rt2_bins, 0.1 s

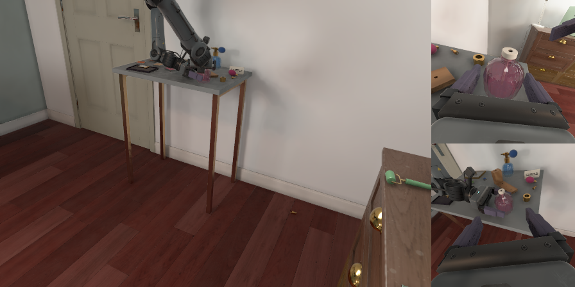R 435 15 913, 8 91 -41, 100 -8 0, 94. L 452 146 835, 88 -41 -25, -42 -91 -1, 94. Base. Camera 388 -1395 1245, 8 88 -46, 100 -6 6

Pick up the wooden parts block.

0 128 128 128 128 128 128 0 123 131 131 128 128 128 0 128 128 128
